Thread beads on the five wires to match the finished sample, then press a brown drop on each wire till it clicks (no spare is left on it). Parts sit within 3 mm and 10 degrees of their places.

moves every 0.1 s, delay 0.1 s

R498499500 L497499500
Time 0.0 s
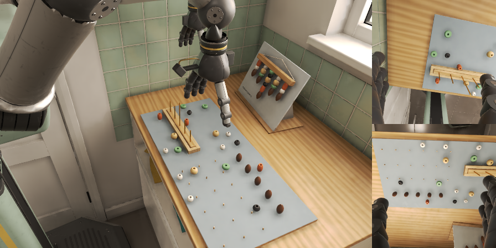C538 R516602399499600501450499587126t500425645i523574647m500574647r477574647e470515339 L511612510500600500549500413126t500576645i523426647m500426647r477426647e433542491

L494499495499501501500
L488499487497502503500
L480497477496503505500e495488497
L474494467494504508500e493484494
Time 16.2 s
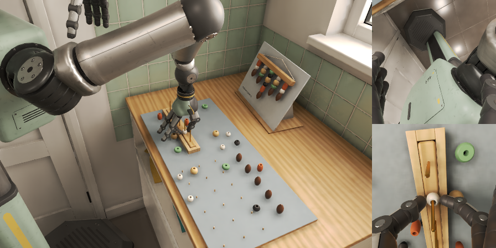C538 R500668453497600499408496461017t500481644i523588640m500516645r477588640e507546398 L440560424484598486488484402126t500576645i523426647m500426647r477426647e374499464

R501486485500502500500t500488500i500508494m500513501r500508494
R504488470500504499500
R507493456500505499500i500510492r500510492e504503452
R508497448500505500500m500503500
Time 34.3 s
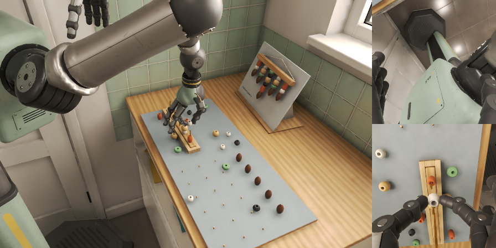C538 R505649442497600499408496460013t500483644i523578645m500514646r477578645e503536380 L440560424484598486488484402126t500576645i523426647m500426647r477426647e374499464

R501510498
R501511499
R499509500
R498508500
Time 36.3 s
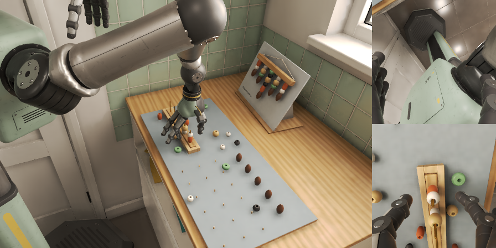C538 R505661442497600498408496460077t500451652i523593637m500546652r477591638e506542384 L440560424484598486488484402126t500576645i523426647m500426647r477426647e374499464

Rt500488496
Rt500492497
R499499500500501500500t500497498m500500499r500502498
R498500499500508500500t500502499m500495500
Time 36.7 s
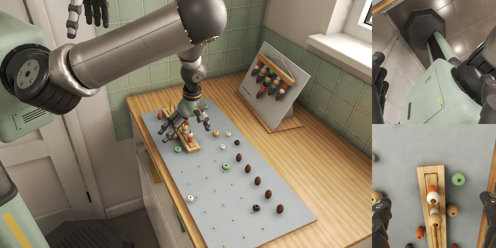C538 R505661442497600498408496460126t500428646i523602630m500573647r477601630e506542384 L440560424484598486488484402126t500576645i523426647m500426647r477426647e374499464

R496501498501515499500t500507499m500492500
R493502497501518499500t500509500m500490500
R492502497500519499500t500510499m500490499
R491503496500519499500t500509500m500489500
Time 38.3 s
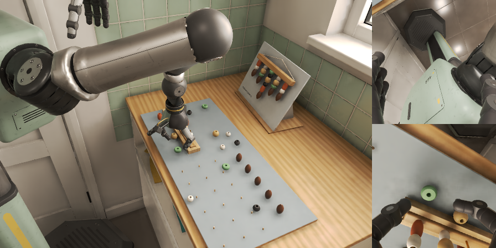C538 R493669436500600500419500559053t500461637i523602629m500532631r477602629e510550382 L440560424484598486488484402126t500576645i523426647m500426647r477426647e374499464

Rt500502496
Rt500502496
Rt500501502m500497499r500500501
R499500499t500499502m500498500
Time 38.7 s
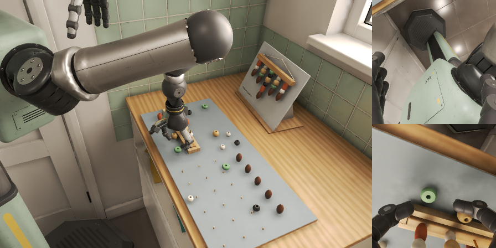C538 R493670436500600500426500567049t500465630i523602629m500532631r477602629e510551382 L440560424484598486488484402126t500576645i523426647m500426647r477426647e374499464

R501508498t500503499m500495500
R503517496t500507497m500493500e502507506
R502520497t500510498m500490500e501503511
R500517499t500510499m500489500e501504512
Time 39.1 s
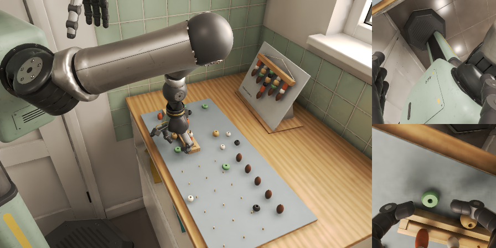C538 R493673435500600500425500567044t500467630i523602629m500528630r477602629e510552383 L439560424484598486488484402126t500576645i523426647m500426647r477426647e374499464

R498509500t500510500m500490500r500500499
R499503500t500510500m500495500
Rm500496500
Rt500497500m500498500r500501500
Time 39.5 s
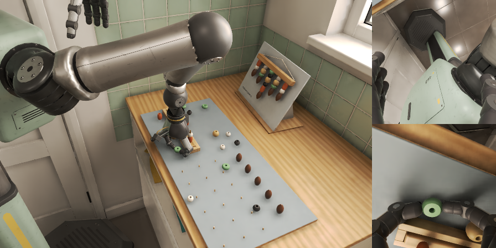C538 R494678435501600500425501566023t500477629i523602629m500518630r477602629e511553386 L439560424484598486488484402126t500576645i523426647m500426647r477426647e374499464

R498503500t500497499i500496503m500495498r500499501
R498502500t500498499i500494505m500494498r500495504
R499496499t500502499i500494505m500493498r500494505
R499490498i500494505r500494505
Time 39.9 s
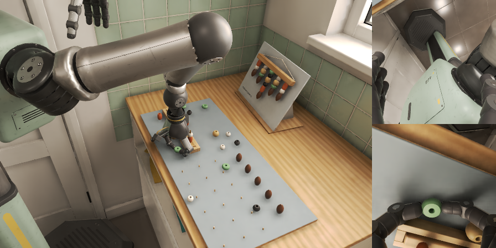C538 R494678435500600500425500566022t500476628i523601630m500516629r477601630e511553386 L440560424484598486488484402126t500576645i523426647m500426647r477426647e374499464

R499483499t500504499i500494505r500494505
R499479500500499500500i500494505m500494498r500494505
R498480500500492500500i500493505r500493505
R498483500500485500500t500504499i500493504r500493504
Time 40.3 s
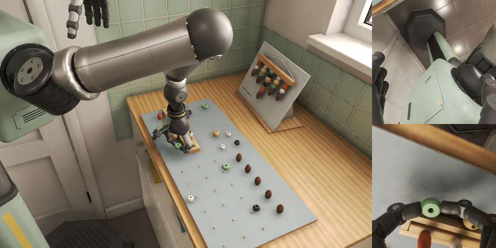C538 R494672435500600500425500566021t500476628i523594636m500515630r477594636e510549383 L440560424484598486488484402126t500576645i523426647m500426647r477426647e374499464

R499483500499482500500i500495503r500493504
R500482501499481499500i500494503r500493504
R500482505500481499500i500493504r500493504
R501483508500481500500r500493504
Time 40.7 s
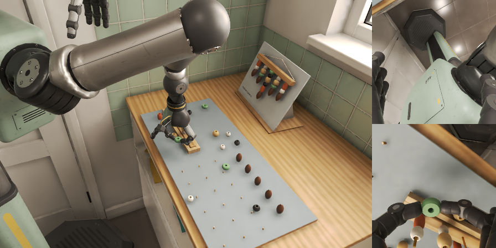C538 R494665435500600500411500545021t500476628i523587641m500515630r477586641e507544381 L440560424484598486488484402126t500576645i523426647m500426647r477426647e374499464

R502484512499482500500i500495502r500494503e499497503
R503484516499482500500e499496506
R503486518500482500500i500497501e496492512
R504486520500481500500
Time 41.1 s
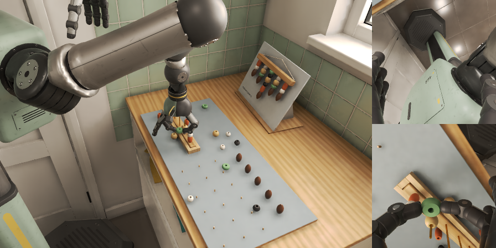C538 R496658440500600500402500519021t500476628i523579644m500515630r477579645e506541382 L440560424484598486488484402126t500576645i523426647m500426647r477426647e374499464

R503488518500481500500
R503489517500481500500
R502491515500482500500
R502493513500482500500
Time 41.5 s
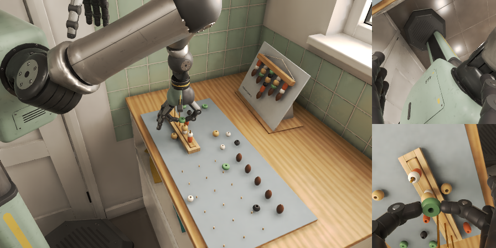C538 R498654447500600500400500493020t500476628i523578645m500515630r477578645e504537388 L440560424484598486488484402126t500576645i523426647m500426647r477426647e374499464

R501494509500481500500e500501505
R500495506500483499500e501502503
R500497503501490500500
hold
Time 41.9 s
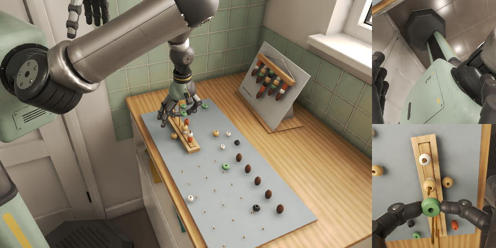C538 R499651452500600500406500466020t500476628i523578645m500515630r477578645e503536391 L440560424484598486488484402126t500576645i523426647m500426647r477426647e374499464

hold
R498499500500500499500
hold
hold
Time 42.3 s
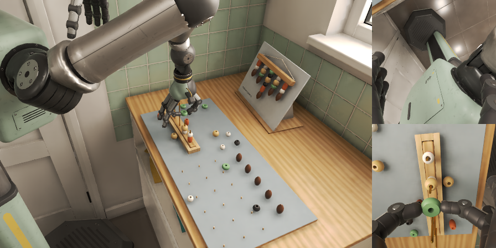C538 R499651453500600501408500460020t500476628i523578645m500515630r477578645e503536391 L440560424484598486488484402126t500576645i523426647m500426647r477426647e374499464

R500506499
R501512499
R500513499
R499512499
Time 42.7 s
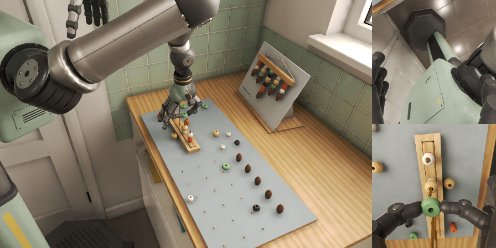C538 R500653453500600501408501460020t500476628i523578645m500515630r477578645e504537392 L440560424484598486488484402126t500576645i523426647m500426647r477426647e374499464

R499510500
R498509500500500500500
R498511500
R499513500
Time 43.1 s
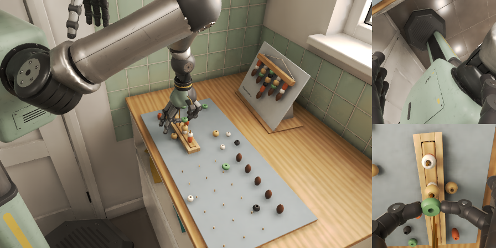C538 R500658453500600500408500460020t500476628i523578645m500515630r477578645e505539394 L440560424484598486488484402126t500576645i523426647m500426647r477426647e374499464

R499509500
R498503501
hold
hold
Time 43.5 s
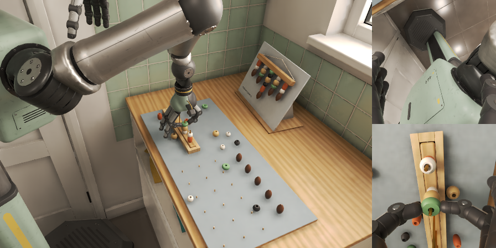C538 R500663452500600500408500461020t500476628i523578645m500515630r477578645e506542396 L440560424484598486488484402126t500576645i523426647m500426647r477426647e374499464

R498499500t500503499m500495498
Rt500501500m500498500
R498500501t500499500m500501500
R498501501
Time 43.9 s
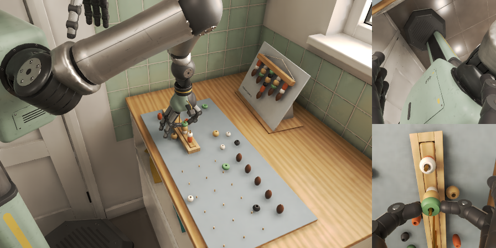C538 R500663452500600500408500460021t500476629i523578645m500515630r477578645e506542395 L440560424484598486488484402126t500576645i523426647m500426647r477426647e374499464

R499501500t500499500
Rt500499500m500501500
R499499499t500497500m500503500
R498496499t500493500i500508496m500510500r500508496
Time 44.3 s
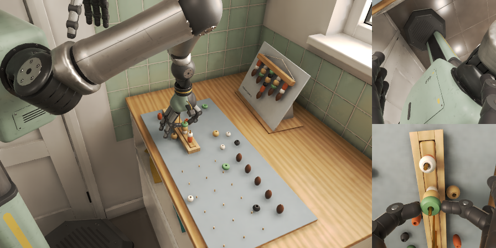C538 R500663453500600500408500460023t500475629i523578645m500516630r477578645e506542396 L440560424484598486488484402126t500576645i523426647m500426647r477426647e374499464

R498490499t500490500i500516491m500513500r500515491
R499482500t500491502i500517490m500512500r500519489
R499471500t500496501i500515490r500515490
R499462500t500499500i500510492r500510493
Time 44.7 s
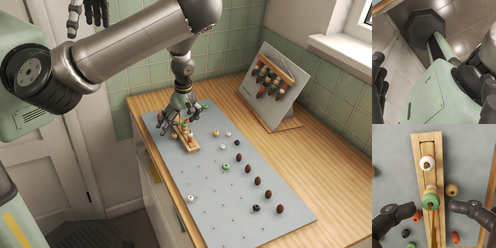C538 R500661452500600500408500460040t500468629i523588640m500526630r477588640e505540394 L440560424484598486488484402126t500576645i523426647m500426647r477426647e374499464

R498457500i500506495r500506495e493485484
R498458499t500501500i500504497e497493483
R499466499e498495488
R499476500i500501499r500502498e496494496
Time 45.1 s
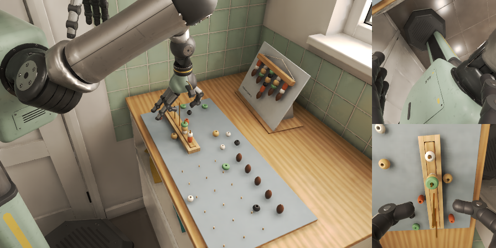C538 R500642453500600501408500460047t500466629i523602630m500531630r477601630e502534387 L439560424484598486488484402126t500576645i523426647m500426647r477426647e374499464

R499487501e497496499
hold
Ri500503497
hold
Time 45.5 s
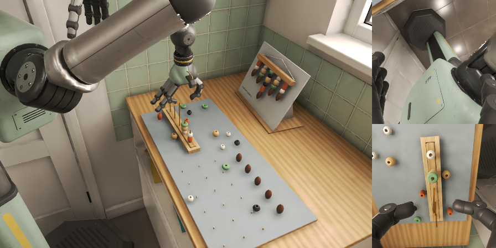C538 R500636453500600501408500460047t500467629i523600631m500531630r477601631e501532385 L440560424484598486488484402126t500576645i523426647m500426647r477426647e374499464

B500500501
B500500510
B500500525
B500500541
